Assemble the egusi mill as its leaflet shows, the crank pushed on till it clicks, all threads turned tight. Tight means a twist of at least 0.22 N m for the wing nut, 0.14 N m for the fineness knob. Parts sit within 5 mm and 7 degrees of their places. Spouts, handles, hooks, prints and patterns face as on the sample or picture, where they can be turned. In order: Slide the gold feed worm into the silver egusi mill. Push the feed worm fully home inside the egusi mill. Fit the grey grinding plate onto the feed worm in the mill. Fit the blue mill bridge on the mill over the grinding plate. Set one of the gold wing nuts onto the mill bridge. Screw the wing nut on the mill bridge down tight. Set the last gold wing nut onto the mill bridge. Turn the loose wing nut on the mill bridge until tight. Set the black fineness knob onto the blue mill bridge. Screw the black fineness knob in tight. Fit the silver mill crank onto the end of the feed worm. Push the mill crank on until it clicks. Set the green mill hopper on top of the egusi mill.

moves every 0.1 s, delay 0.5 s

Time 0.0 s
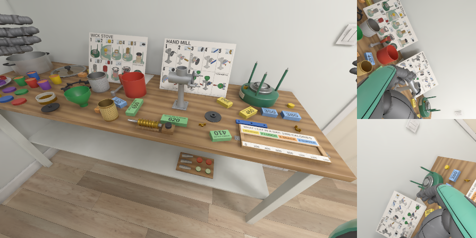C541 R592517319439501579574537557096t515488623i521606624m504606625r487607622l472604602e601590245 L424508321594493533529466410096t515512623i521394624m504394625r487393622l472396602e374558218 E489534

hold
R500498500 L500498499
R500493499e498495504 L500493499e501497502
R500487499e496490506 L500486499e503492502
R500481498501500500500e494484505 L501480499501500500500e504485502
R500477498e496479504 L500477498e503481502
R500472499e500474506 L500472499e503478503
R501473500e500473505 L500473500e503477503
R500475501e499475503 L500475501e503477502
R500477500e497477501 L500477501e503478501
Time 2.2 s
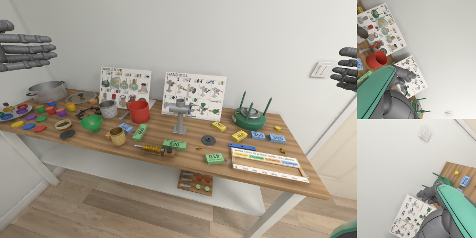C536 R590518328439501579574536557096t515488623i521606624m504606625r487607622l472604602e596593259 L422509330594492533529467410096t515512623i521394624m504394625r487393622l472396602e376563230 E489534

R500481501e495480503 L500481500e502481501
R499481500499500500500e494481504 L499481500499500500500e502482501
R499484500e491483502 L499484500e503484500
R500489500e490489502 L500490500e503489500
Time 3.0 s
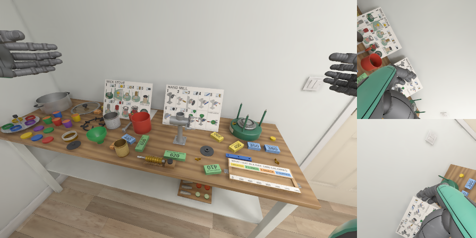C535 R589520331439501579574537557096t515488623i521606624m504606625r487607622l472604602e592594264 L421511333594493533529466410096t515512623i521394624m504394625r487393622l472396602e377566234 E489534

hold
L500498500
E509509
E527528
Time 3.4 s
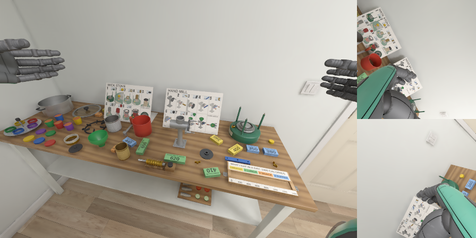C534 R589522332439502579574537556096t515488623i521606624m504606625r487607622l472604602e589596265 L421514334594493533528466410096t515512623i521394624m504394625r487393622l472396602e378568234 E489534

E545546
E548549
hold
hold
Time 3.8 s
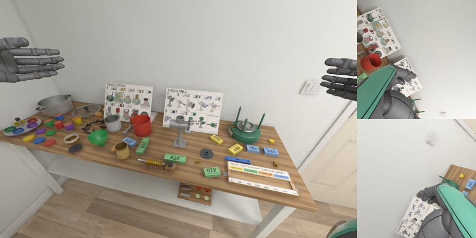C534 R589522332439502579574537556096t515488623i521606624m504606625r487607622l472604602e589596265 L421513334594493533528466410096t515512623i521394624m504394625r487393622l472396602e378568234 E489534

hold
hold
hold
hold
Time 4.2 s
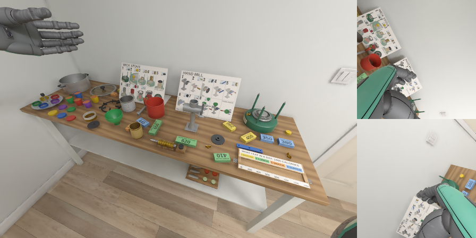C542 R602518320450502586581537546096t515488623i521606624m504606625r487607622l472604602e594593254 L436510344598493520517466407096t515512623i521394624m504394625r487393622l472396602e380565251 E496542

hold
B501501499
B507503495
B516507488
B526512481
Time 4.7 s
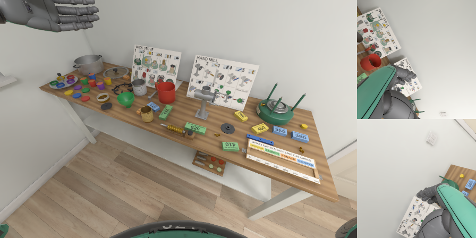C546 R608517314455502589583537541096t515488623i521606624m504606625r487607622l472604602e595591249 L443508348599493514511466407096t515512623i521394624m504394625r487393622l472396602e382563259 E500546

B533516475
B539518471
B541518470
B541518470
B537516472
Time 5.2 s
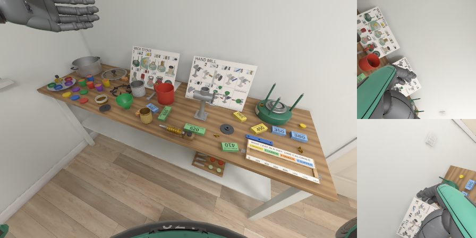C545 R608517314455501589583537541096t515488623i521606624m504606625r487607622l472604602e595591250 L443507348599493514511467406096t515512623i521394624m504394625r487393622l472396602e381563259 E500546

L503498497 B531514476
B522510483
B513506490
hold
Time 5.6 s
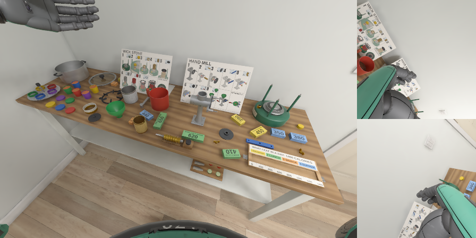C546 R608517314455502589583537541096t515488623i521606624m504606625r487607622l472604602e597591247 L443509348599493514511466407096t515512623i521394624m504394625r487393622l472396602e383563255 E500546

hold
hold
hold
hold
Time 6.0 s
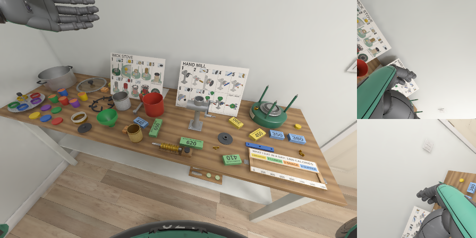C546 R608517314455502589583537541096t515488623i521606624m504606625r487607622l472604602e596591247 L443509348599493514511466407096t515512623i521394624m504394625r487393622l472396602e382563257 E500546

hold
hold
hold
hold
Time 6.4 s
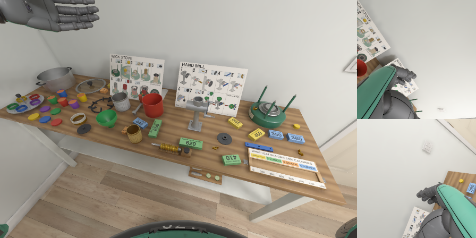C546 R608517314455501589583537541096t515488623i521606624m504606625r487607622l472604602e595591249 L443508348599493514511466407096t515512623i521394624m504394625r487393622l472396602e381563259 E500546

R497505502498498499500t500502501i500498501m500498500r500498500l500499501 L499505498500498502500
R491512508496497497500t500507501i500493501m500492500r500492500l500495503 L496513499500497505500
R483521515493494494500t500511501i500489501m500488500r500488500l500492504 L491523499500494508500
R478527519492493492500t500512500i500487500m500488500r500488500l500492504 L489530497500493511500
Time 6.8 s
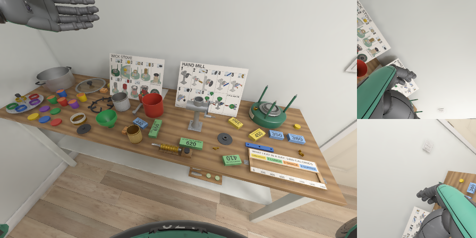C546 R608517314455502589583537541096t515488623i521606624m504606625r487607622l472604602e596591248 L443508348599493514511466407096t515512623i521394624m504394625r487393622l472396602e382563258 E500546

R474533522490491490500t500512500i500489500m500488500r500488500l501492504 L487536496500491513500
R472536523489490490500t500512500i500489500m500488500r500488500l501493503 L487538496500490515500
R471537524488490489500t500512500i500489500m500488500r500488500l501490502 L487540496500490515500
R471537524488490489500t500515500i500493500m500497500r500495500l500493501 L487541496500490515500
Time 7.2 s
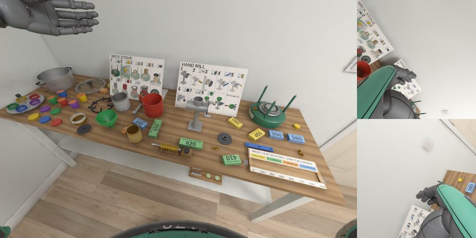C546 R606520316453506588583536542093t515493624i521600626m504601625r488601622l472601604e595592248 L442512348599497517515466407096t515512623i521394624m504394625r487393622l472396602e381563257 E500546

R469537523488490489500t500501500i500499500m500499500l500499500 L487541497500490515500
R467537522489490489500t500502500i500498500m500498500r500498500l499497500 L487541497500490515500
R466537520490490488500t501519496i500487498m500491498r500498500 L487541497500490515500
R465537518491490487500t499500500i500498500m500498500l500499500e511492498 L487541496500490515500
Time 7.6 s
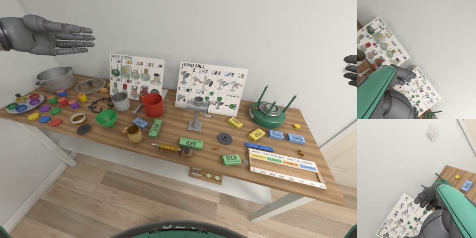C546 R595534325444524579582532548062t515508624i521585626m504586625r488585622l473590609e593594244 L437527347594515529533471410096t515512623i521394624m504394625r487393622l472396602e378564247 E500546

R464536517491490487500t500495500m500500501l500499500e512490502 L488541496500490515500
R464536516491490487500m500502501 L488541496500490515500
R463535516492490487500 L489538497499490514500
R462536515492491487500i500501500 L490534498499491512500
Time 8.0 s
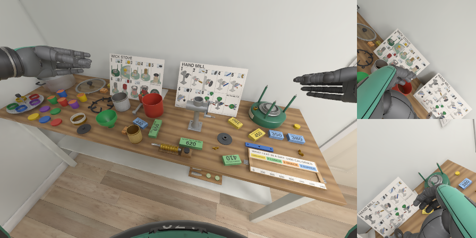C546 R582550334440545566580527554050t515515624i521580625m504581625r488581622l472584610e595593241 L431544346585533542550480416096t515512623i521394624m504394625r487393622l472396602e378568238 E500546

R461536514493491487500 L492526499500493510500
R460536512493490487500 L495519499500496507500
R459536510494490486500 L497510499500498504500
R459535508495490486500 Le499498499
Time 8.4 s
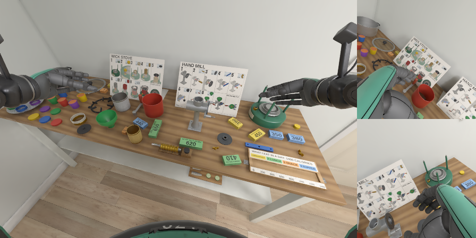C546 R568566340442564550576520562049t515515624i521579625m504579626r488580622l472582610e599590242 L425561345569549553564492423096t515512623i521394624m504394625r487393622l472396602e380573230 E500546

R458535506496490486500
R457535505496490486500
R456536504496490486500
R457536503496491486500
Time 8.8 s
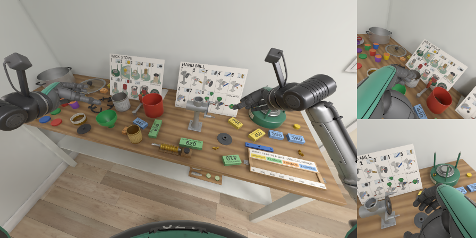C546 R555579345448577538571514569050t515514624i521579625m504579625r488580622l472582610e599588249 L422571345559557558570499429096t515512623i521394624m504394625r487393622l472396602e383577225 E500546

R457536501497491486500
R457535500497491486500
R457535497498490486500e472504517
R457535496499490486500e472503515
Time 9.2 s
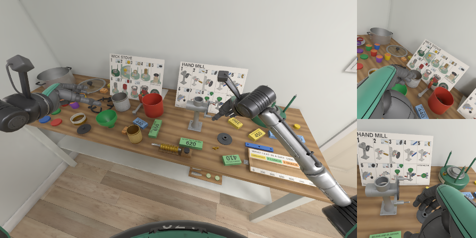C546 R537596347462589525562505578050t515514624i521579625m504579625r488580622l472582610e593589258 L422572344558558558571500429096t515512623i521394624m504394625r487393622l472396602e383576225 E500546

R457536494499491486500e470503513
R456535492500491486500
R456535491500491486500
R457535491500491486500 L500500500
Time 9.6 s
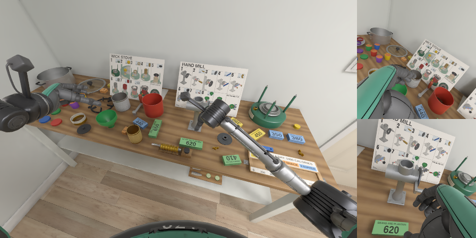C546 R522609348476596517553498585050t515514624i521579625m504579625r488580622l472582610e582592265 L422572344558558558571500429096t515512623i521394624m504394625r487393622l472396602e383576225 E500546

R460533492500491487500
R464530492500492488500
R473523494500494491500
R481515496501496494500
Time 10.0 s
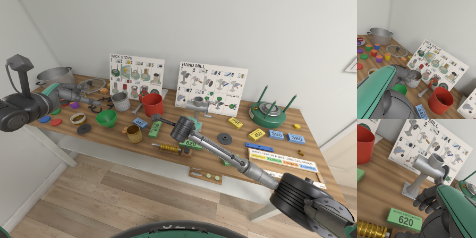C546 R503625345496599513539489591050t515514624i521579625m504579625r488580622l472582610e570593271 L422572344558558558571500429096t515512623i521394624m504394625r487393622l472396602e383576225 E500546

R491507498
R496502499500499499500
hold
hold
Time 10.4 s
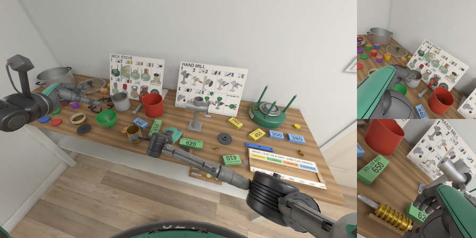C546 R489638342513598513526484595050t515514624i521579625m504579625r488580622l472582610e555594273 L422572345558558558571500429096t515512623i521394624m504394625r487393622l472396602e383576225 E500546

hold
R504505502
R508510505500500501500
R513517509e508500501
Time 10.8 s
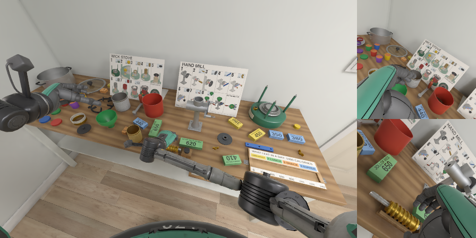C546 R485641342516598514523482596050t515514624i521579625m504579625r488580622l472582610e549594273 L422572345558557558571500429096t515512623i521394624m504394625r487393622l472396602e383576225 E500546

R515521511e507499502
R513521510500501500500
R508519507
R504515504
R502511502
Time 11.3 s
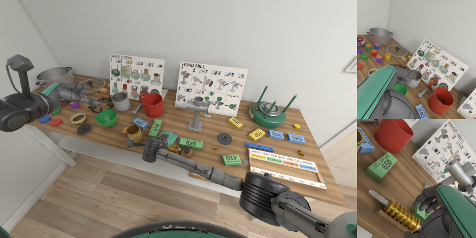C546 R487644343516598514523483596050t515514624i521579625m504579625r488580622l472582610e550594273 L422572345558557558571500429096t515512623i521394624m504394625r487393622l472396602e383576225 E500546

R501506500
hold
hold
hold
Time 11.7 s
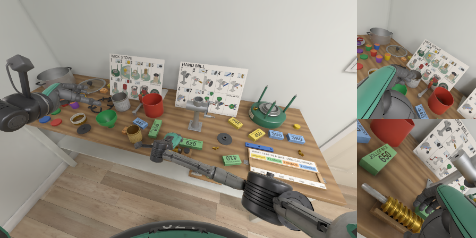C546 R491652346516598513524483596050t515514624i521579625m504579625r488580622l472582610e551594273 L422572344558558558571500429096t515512623i521394624m504394625r487393622l472396602e383576225 E500546

hold
hold
R499501501t500503500i500498500m500499500r500498500l500498500
R498502502501500500500t501512499i500494499m500497499r500493500l500493500
Rt500505500i500495500m500495500r500495500l500497500
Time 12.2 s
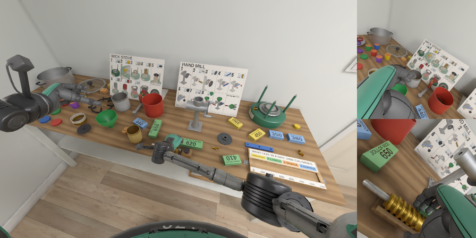C546 R492654346516598514524483596050t515514624i521579625m504579625r488580622l472582610e551594273 L422572345558557558571500429096t515512623i521394624m504394625r487393622l472396602e383576225 E500546

Rt500503500i500495500m500495500r500495500l500497500
R500500500t499502501i500496501m500496501r500495500l500496500
Ri500495500m500495500r500495500l500497500
Ri500495500m500495500r500495500l500496500
Rt500504500i500494500m500494500r500495500l500496500
Rt500502500i500499500m500499500r500495500l500496500
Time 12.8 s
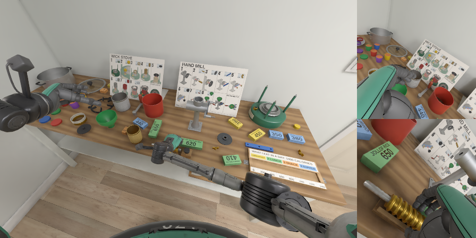C546 R491655347516598514524482596039t516522624i521575625m504576625r488575622l472577610e550594273 L422572345558557558571500429096t515512623i521394624m504394625r487393622l472396602e383576225 E500546

Rt502519495i500491497m500496498r500497499l500494500
Rt504535487i499483494m500492496r500495498
Rt505544480i499477492m500489496r500493498
Rt505542481i499477492r501494498
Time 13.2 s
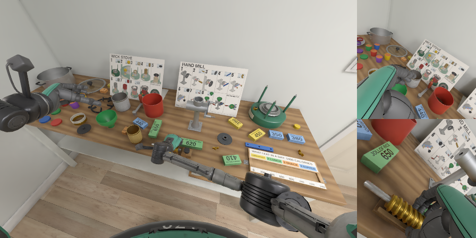C546 R491655347516598514524482596033t515523625i521570626m504570625r488570622l472574610e550594273 L422572345558557558571500429096t515512623i521394624m504394625r487393622l472396602e383576225 E500546

Ri499476492m501487496l501498500
Ri499475491r501493498
hold
Rt504541481r500494498
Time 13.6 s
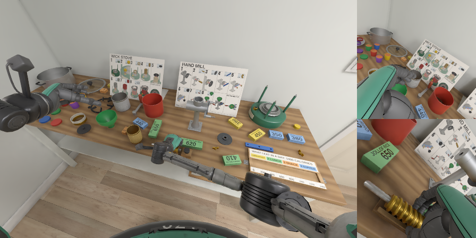C546 R491655347516598514523482596029t515525624i521568625m504569625r487568622l472568610e550594273 L422572344558557558571500429096t515512623i521394624m504394625r487393622l472396602e383576225 E500546

hold
R500499500
hold
R500498500
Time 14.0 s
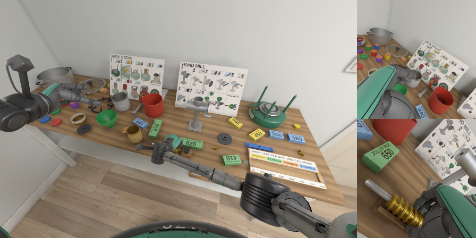C546 R491655347516598514523482596028t515526624i520569625m504569625r488568622l473565610e550594273 L422572345558557558571500429096t515512623i521394624m504394625r487393622l472396602e383576225 E500546

hold
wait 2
R500491500
R500481500
R500467500
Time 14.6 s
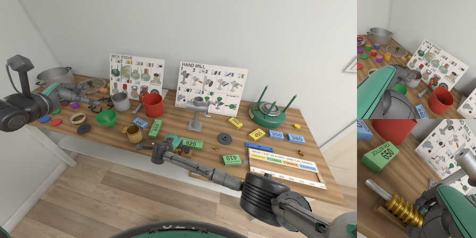C546 R491655347516598514523482596028t516526624i520569625m504569625r487568621l473565610e550594273 L422572345558557558571500429096t515512623i521394624m504394625r487393622l472396602e383576225 E500546

R500456500
R500446500e508492511
R500442500e506490514
R500441499499500500500t502541480r501496499e504489514
R502442500e502489513
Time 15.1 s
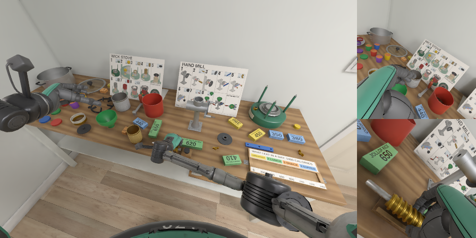C546 R491652347516598514524482596028t516526624i520569625m504568625r487567621l473565610e551594273 L422572344558557558571500429096t515512623i521394624m504394625r487393622l472396602e383576225 E500546

R508443503e504487513
R516447505e509487513
R530458509498500500500e520489510
R542470512e528492505
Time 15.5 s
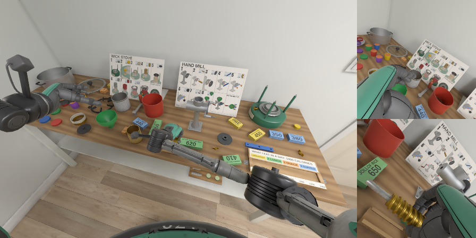C546 R491636347516598515524482595028t516526624i519569625m504568625r487567621l473565610e554591277 L422572344558557558571500429096t515512623i521394624m504394625r487393622l472396602e383576225 E500546

R551483516497501501500e535494499
R554492516497501501500t501541481m500487495e537495495
R555498517497500501500e537496492
R555499517497500500500e536495491
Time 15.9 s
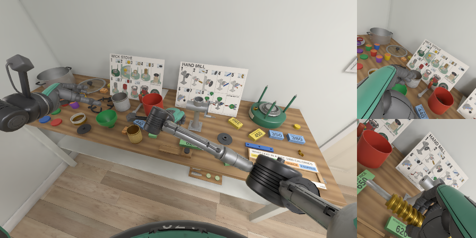C546 R494611348516598514524483596027t516526624i519569625m504569625r488567621l473565610e556587282 L422572345558557558571500429096t515512623i521394624m504394625r487393622l472396602e383576225 E500546

R554499517497501501500e534493490
R554499516498501501500e532492490
R554499516498500501500e530491490
R555499516498500501500
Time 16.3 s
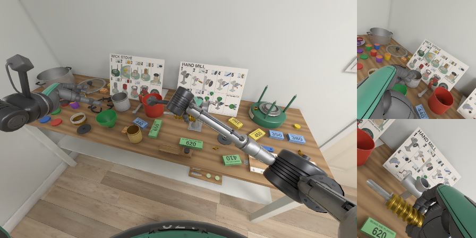C546 R510603352515598510525486596027t516526624i519569625m504569625r488567621l473565610e569584282 L422572344558557558571500429096t515512623i521394624m504394625r487393622l472396602e383576225 E500546

R555497517497501501500
R555498517497501501500
R554499517497500501500
R553502516498500500500
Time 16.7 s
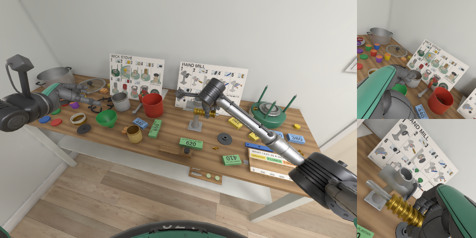C546 R531603359514599506525491596027t515526624i519569625m503569625r488568621l473565610e583581278 L422572344558557558571500429096t515512623i521394624m504394625r487393622l472396602e383576225 E500546

R551509515498500500500
R546518514498501501500
R530533509t500541481i501474491
R511544505e498507495
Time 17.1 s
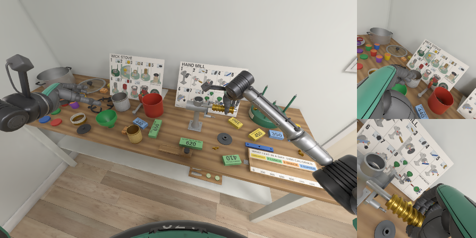C546 R553603365513599502525495597027t515526624i519569625m503569625r488568621l473565610e592578275 L422572344558557558571500429096t515512623i521394624m504394625r487393622l472396602e383576225 E500546

R488542504
R474528506
R470514507t503541481i499476491r500495499
R477505505
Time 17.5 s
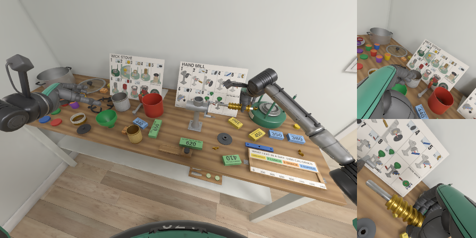C546 R576607372512599497526500597027t515526624i519569625m503569625r488568621l473565610e597575272 L422572344558558558571500429096t515512623i521394624m504394625r487393622l472396602e383576225 E500546

R488499503
hold
hold
hold
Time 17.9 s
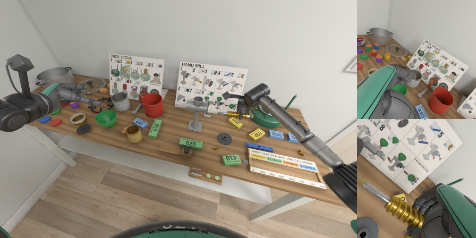C546 R576622375511599497526500597028t513526624i522568626m504569625r488569621l473565610e594578273 L422572344558558558571500429096t515512623i521394624m504394625r487393622l472396602e382576225 E500546

R499498499
R498495501500500502500
R497490504501502505500
R492487507502502506500
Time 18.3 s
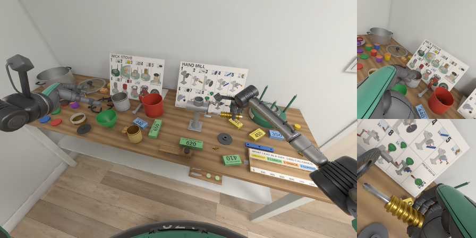C546 R570624376512599497526500597028t513526624i522568626m504569625r488569621l473565610e590579275 L422572344558558558571500429096t515512623i521394624m504394625r487393622l472396602e383576225 E500546

R483491508
R475495508t504541481r500494499
R471497508
R470497507
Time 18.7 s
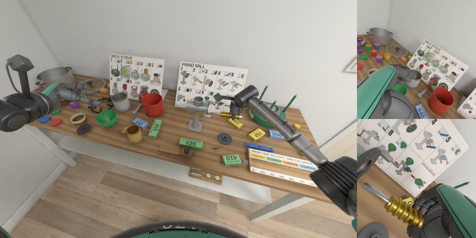C546 R570624376511599497526500597028t513526624i522568626m504569625r488569621l473565610e590579275 L422572344558558558571500429096t515512623i521394624m504394625r487393622l472396602e383576225 E500546

R470498507
R471498507
R472498507
R475498506
